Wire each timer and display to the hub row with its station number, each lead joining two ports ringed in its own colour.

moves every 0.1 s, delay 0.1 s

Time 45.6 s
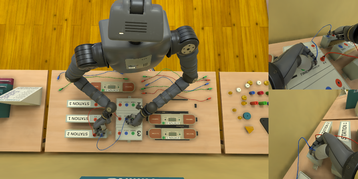C582 R446786215514561422401501483000t517537624i517558625m507545562r490543556l478542550e406749309 L489797241430570511518503598000t516463623i516443625m507455563r490457556l478458551e589751308

R501509500500500503500 L501509502498500500500
R501509500500500503500 L501511502497500500500
R501511500501500503500 L501512502497500499500
R501512499501500503500 L500512502498500499500
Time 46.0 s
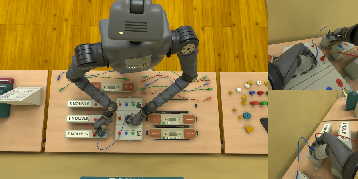C582 R447787215511560421401496483000t517537624i517558625m507545562r490543556l478542550e407750309 L489799241429570507518508598000t517463623i516443625m507455563r490457556l478458551e589752310

hold
R501511499502500501500t501525488
Lt500476489
hold
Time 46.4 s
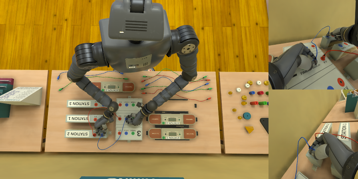C582 R447788216509560420402493484000t519538623i517558625m507545562r490543556l478542550e408750309 L489799241428569505518511598000t517462623i516442625m507455563r490457556l478458551e588752311

R500510498
L500510501
R499510499503500498500 L500512501501500499500
R498511499503500496500 L500513501500500499500
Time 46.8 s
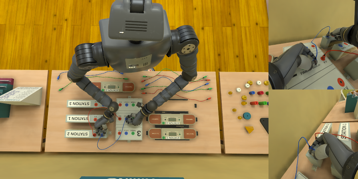C582 R447788216509560420402493484000t519538623i517558625m507545562r490543556l478542550e409750309 L489799241428569505518511598000t517462623i516442625m507455563r490457556l478458551e588752311

L500513502
Lt501475489
hold
hold
R500506499t499513495i501486495 L499511501t500487495i503515494
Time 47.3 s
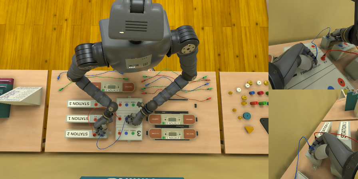C582 R447789216511560421401496484000t519538623i517558625m507545562r490543556l478542550e408750309 L489799241427569504517513598000t518462623i516442625m507455563r490457556l478458551e588753312

R500505499t500499500i500499500 L499510501t499500500i500501500
R500503498t500499500i500501500 L499507501t500502500i500499500
R499501499t500497500i500502500 L499502501t499503500i499498500
R499497499i500502500 L499496500t499504500i499498499
R500495501i500502500 L500494501
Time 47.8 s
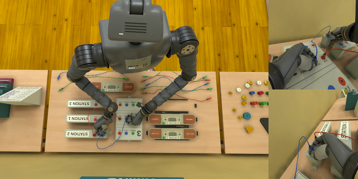C582 R446790215511561422401497484002t519535623i517560625m507545562r490543556l478542550e408750309 L489800241429570505518511598002t518464623i516439626m507455563r490457556l478458551e588753312

R500492505t500499500i500501500 L503494501i500498500
R499488507t499498500m500499502r500499502l500499501 L505494500t499501500m500500502r500501502l500501501
R500478508500499500500t498497501i499501500m500499506l501497503e491495501 L506487499i500499500
R502469508500498501500t497497501m500500507r500499505l500499504e489494499 L508478500l500500501
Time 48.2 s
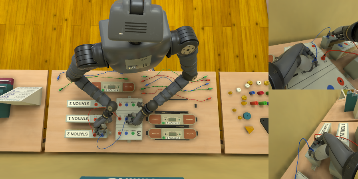C582 R446786217511561422401497484005t519533623i517562625m507545563r490542556l478542551e406749310 L490798241429570505518511598006t518467623i515437625m507455563r490457556l478459551e590752313

R506464508501496505500i499502500m499499508l500499503e492495497 L513473504500500499500t499502501m500501505r500500502l500500503
R512465508502493509500t498498500r500499507l500499506e496496494 L519472509501499498500m500500504r500503504l501501503
R519474510502489513500t499499500m500499504r500499505e498498492 L527477518501498496500t499502501m499501506r500502506l501502506
R523485512502487516500m500500502r500499503e500500492 L534485525501498495500m499500505r500501505l501501504
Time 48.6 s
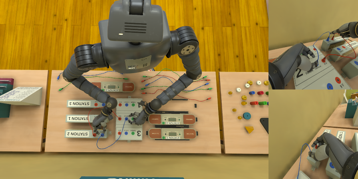C582 R449771221512564424403490477008t516530624i516564625m506543572r490541562l478539556e403747309 L496787243430571505517510598008t517469624i515436625m507456568r490459560l478460554e596750315

R526494513503485518500r500500502 L541494530502497493500t499501500m500501505l500500504
R528501513504483519500m500501501 L546500533503496491500t499501500m500500502r500500502
R528505514504483520500l501500501 L549503534503495489500m500500502r500500502
R528506514503484519500 L550504533503495487500e530473532
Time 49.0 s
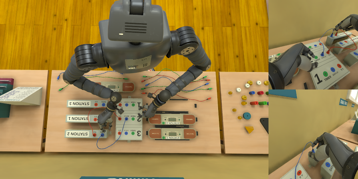C582 R460768227510570430417467455009t516530624i516564625m506543574r490540566l478539559e403747306 L514783256438578504513506599009t516470624i515436625m506457573r490460565l478461559e610744329

R529506514503483519500 L550504530504494485500e528470527
R529506514504483519500 L552504528505493484500e525469525
R528506514504483519500 L552505527505493483500e523468522
R528506514504483519500 L553505526504493483500e522466518
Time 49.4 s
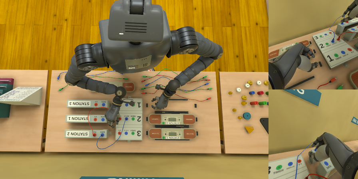C582 R472770233505576435444449435009t516530624i516564625m506544574r490541566l479539560e406749304 L537785270456590503504498600009t515470624i515436625m506457574r490460566l478460559e622731343

R528505514504484519500 L554505525504493483500
R528505514504484520500e510504491 L553505525505493484500
R528505514503483520500e511503490 L552505527505494485500
R528507514504483519500e512504491 L552505529504494485500
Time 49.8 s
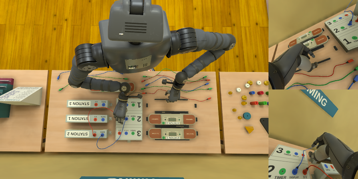C582 R485773240497580440479441422009t516530624i516564625m506544574r490541566l479539560e411751300 L561787281479598506492492599009t515470624i515436625m506457574r490460566l478460559e631715350

R528507515504483519500e514505492 L550504531503494486500
R529505515504483519500e515505492 L548504534504494486500
R529506515504483519500e517505492 L545504538504494486500
R528506514504484519500e518505491 L542504541504494486500
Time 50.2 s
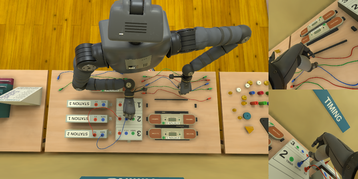C582 R497775247488581443518445418009t516530624i516564625m506544574r490541566l479539560e417753297 L584789295499599511480489597009t515470624i515436625m506457574r490460566l478460559e638695351

R528506514504484519500e520505491 L538504544504494485500
R528506515504483520500e522505491 L535505546505493483500
R528507516504483520500e523504491 L531505548505492482500
R529506515504483519500 L527506549505492480500
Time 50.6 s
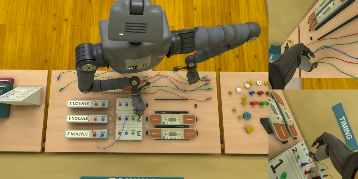C582 R509778253478579443552460425009t516530624i516564625m506544574r490541566l479539560e426755293 L602790315521596518469489594009t515470624i515436625m506457574r490460566l478460559e640685348

R529506515504483519500 L523507547506491478500
R527506515504484519500 L519507543506490478500
R524506513504486517500 L515507536506491480500
R521505511503488514500 L511506527506493483500
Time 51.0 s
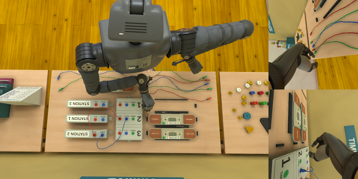C582 R522781260469574440578484440009t516530624i516564625m506544574r490541566l479539560e438757290 L614792336546584529453495588009t515470624i515436625m506457574r490460566l478460559e637693356

R515503508502491510500e516500493 L507504518504495487500
R509502505502494506500 L504503511502496492500
R504501502501497503500 L501502505501498496500
hold
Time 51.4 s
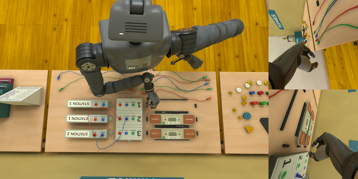C582 R529782264466571438587500452009t516530624i516564625m506544574r490541566l479539560e446757287 L619794345558572538445500584009t515470624i515436625m506457574r490460566l478460559e632702363

hold
hold
L500500499 B500500499
B499500494
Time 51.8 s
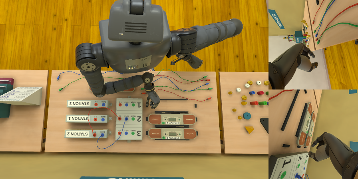C582 R529782264466570438588500452009t516530624i516564625m506544574r490541566l479539560e446757287 L619794345559571539445500584009t515470624i515436625m506457574r490460566l478460559e632703363

B499500486
B498500477
R499500500 B497500470
B496500464
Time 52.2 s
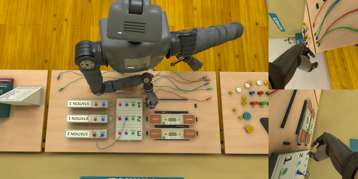C582 R525782263463571440585500448009t516530624i516564625m506544574r490541566l479539560e444757290 L619794340561571535450500586009t515470624i515436625m506457574r490460566l478460559e633703358

R499500500 B496500457
L500500499 B496500451
B495500445
B494500440
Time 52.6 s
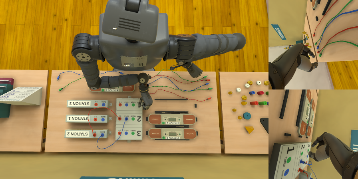C582 R514782262455571445577500437009t516530624i516564625m506544574r490541566l479539560e438757299 L617794325565571527462500592009t515470624i515436625m506457574r490460566l478460559e634703343

B494500434
B494500430
R499500500 B493500427
B492501424
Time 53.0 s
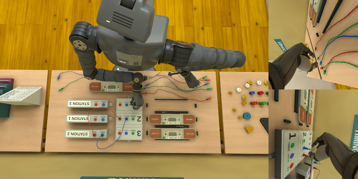C582 R497782264445571456563500422009t516530624i516564625m506544574r490541566l479539560e431757315 L612794304569571513482500598009t515470624i515436625m506457574r490460566l478460559e632703319

B492501420
B493501419
L499500500 B493501418
B492501417
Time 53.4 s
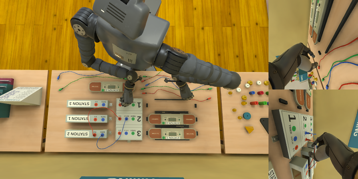C582 R478782270436571471542500409009t516530624i516564625m506544574r490541566l479539560e427757336 L599794282570571496506500600009t515470624i515436625m506457574r490460566l478460559e623703291

R500500500500501500500 B492501417
B492501419
B492501421
B493501423
